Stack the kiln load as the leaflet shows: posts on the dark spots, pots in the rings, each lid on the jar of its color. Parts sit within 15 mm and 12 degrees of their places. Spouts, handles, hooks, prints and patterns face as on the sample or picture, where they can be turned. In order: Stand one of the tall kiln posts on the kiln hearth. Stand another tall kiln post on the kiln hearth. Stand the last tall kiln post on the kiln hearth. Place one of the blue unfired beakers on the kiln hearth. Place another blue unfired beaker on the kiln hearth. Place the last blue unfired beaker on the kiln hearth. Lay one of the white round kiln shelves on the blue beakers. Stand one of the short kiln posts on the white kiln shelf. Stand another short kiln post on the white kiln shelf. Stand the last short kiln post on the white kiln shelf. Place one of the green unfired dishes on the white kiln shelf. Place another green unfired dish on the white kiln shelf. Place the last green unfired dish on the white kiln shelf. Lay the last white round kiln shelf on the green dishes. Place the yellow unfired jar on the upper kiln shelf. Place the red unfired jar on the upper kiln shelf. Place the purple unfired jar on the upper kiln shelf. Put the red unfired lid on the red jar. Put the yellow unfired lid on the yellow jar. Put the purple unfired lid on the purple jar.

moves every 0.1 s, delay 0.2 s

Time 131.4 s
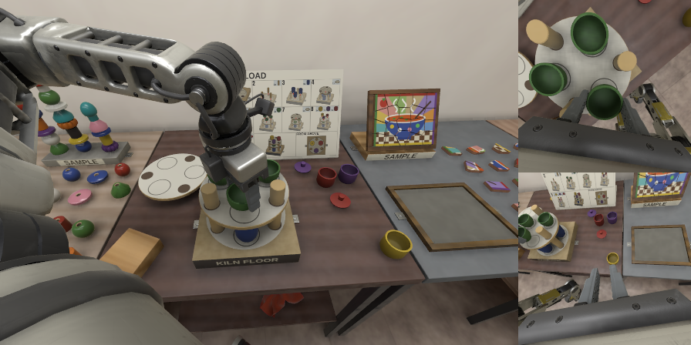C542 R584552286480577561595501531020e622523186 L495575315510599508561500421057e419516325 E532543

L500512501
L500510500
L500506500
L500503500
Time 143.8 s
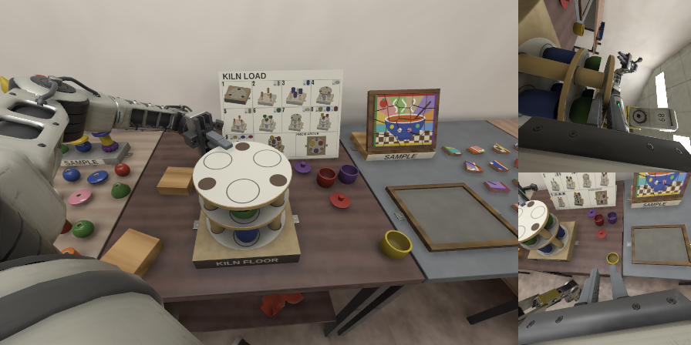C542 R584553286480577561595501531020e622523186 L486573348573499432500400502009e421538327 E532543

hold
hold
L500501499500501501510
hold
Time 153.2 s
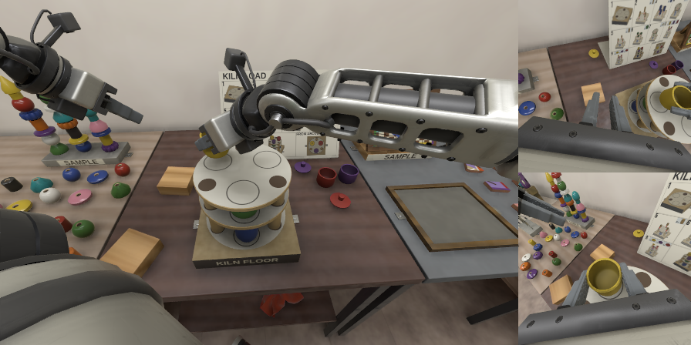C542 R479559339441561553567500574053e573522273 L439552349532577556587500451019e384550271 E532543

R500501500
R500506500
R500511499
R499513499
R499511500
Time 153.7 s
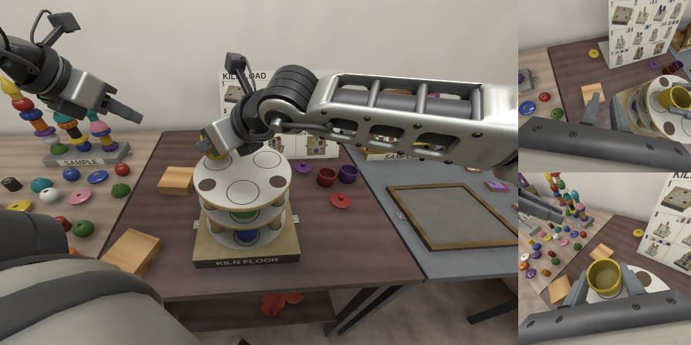C542 R479562339441561553567500574053e573524273 L439552349532577556587500451019e384550271 E532543

R500508500
R500505500
hold
R500501500
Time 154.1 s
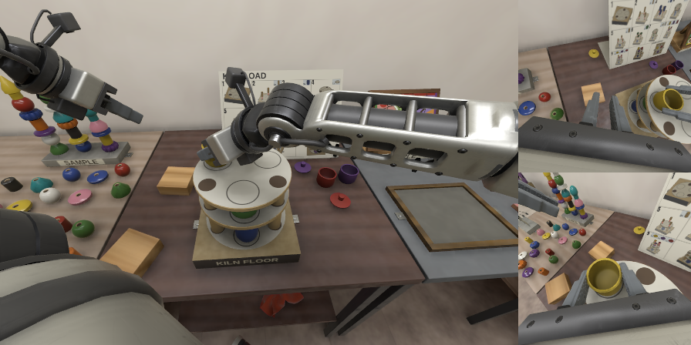C542 R478565339441561553567500574053e573526273 L439552349532577556587500451019e384550271 E532543

hold
hold
R500500500500500500518
hold
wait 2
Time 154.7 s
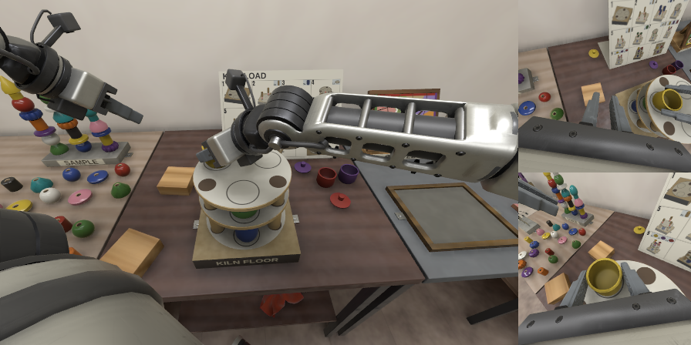C542 R478566339441561554567500574071e573526273 L439552349532577556587500451019e384550271 E532543

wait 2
R501494499
R502485498
R505472498
R508463498500501500500
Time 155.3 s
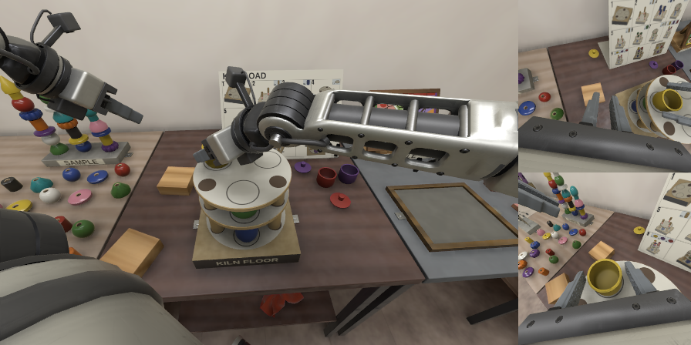C542 R479563339441561554567500574071e573524273 L439552349532577556587500451019e384550271 E532543

R516463499500502500500
R524469501499504499500
R534484506499507499500
R541500509498509499500e521494489
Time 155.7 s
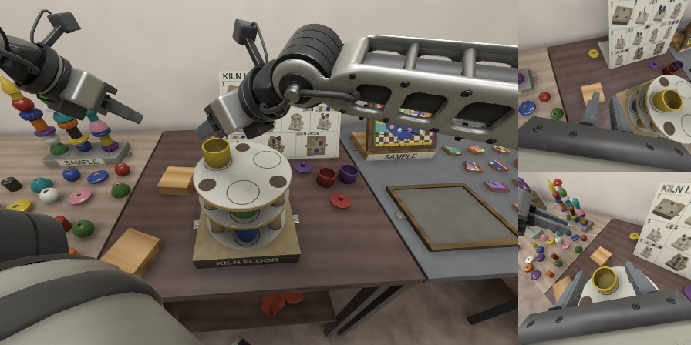C542 R486547338444561555570500571071e578517270 L439552349532577556587500451019e384550271 E532543

R546515512498511499500
R547523513498513499500
R546527513498513499500
R546528514498513499500
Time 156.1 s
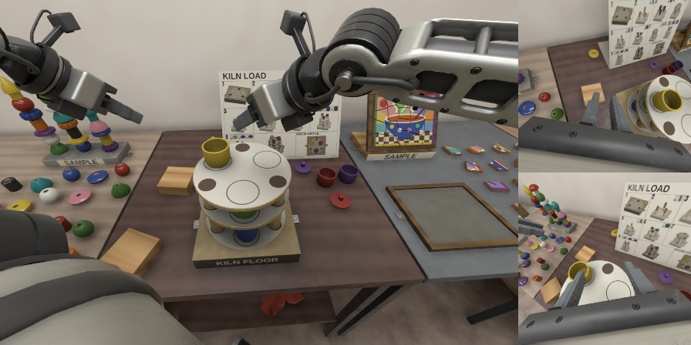C542 R505552343454564562581501559071e588517265 L439552349532577556587500451019e384550271 E532543

R545530514497513499500
R543531514497513499500
R541533515498513498500
R540535516498513498500e504513499
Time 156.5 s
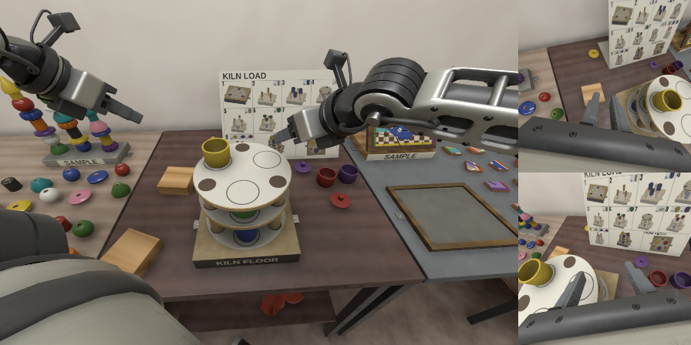C542 R525565349468567567591502542071e594522262 L439552349532577556587500451019e384550271 E532543

R537538517498513499500e501516501
R534539517498513499500e498519503
R531541517498511499500e495520506
R528541518499509499500e492523506
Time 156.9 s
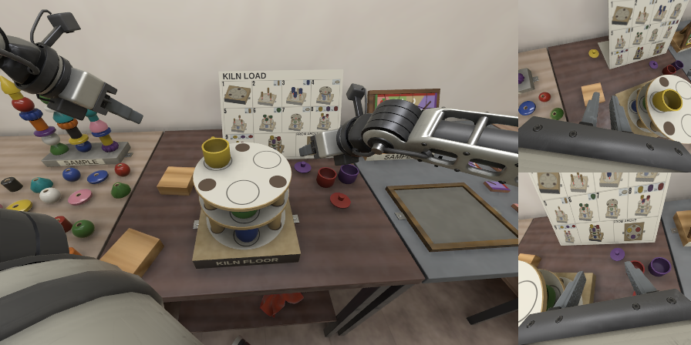C542 R542581356483569570597501523071e595530262 L439552349532577556587500451019e384550271 E532543

R525539517499506499500
R522535515
R516525511500501500500
R510515507
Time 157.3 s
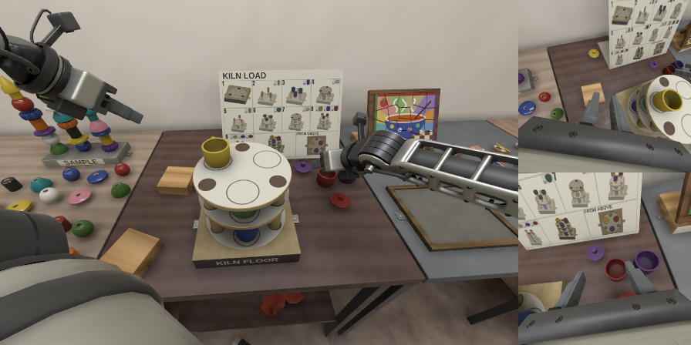C542 R553598363490571570599500514071e591540264 L439552349532577556587500451019e384550271 E532543

R504506503
hold
R500500500
hold
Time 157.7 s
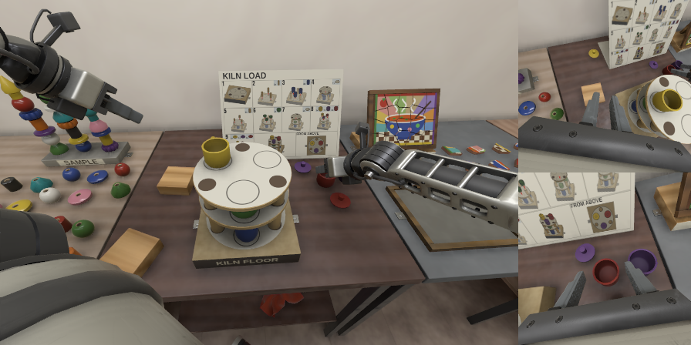C542 R556603365490571570599500514071e590542264 L439552349532577556587500451019e384550271 E532543

R500501501500500500494
R499506502
R499512505
R499516507
R499517507500501499500
R499516506
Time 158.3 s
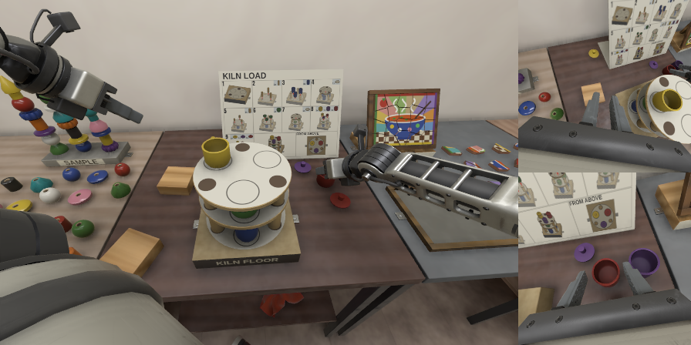C542 R555606367490571570599500514065e587545266 L439552349532577556587500451019e384550271 E532543

R499512505
R500507503
R500503502
hold
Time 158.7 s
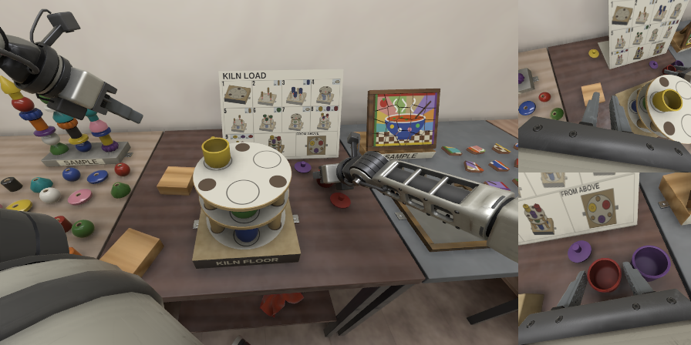C542 R555612369491571570599500513065e583549267 L439552349532577556587500451019e384550271 E532543

hold
hold
R501500500500500500485
hold
hold
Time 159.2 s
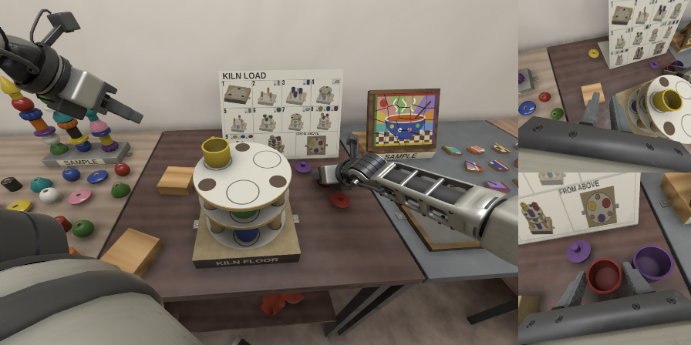C542 R555613370491571570599500513065e583549267 L439552349532577556587500451019e384550271 E532543

hold
hold
R500500500500500500493
R500500500500500500504
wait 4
R497494498
R494486497
R491473495500499500500
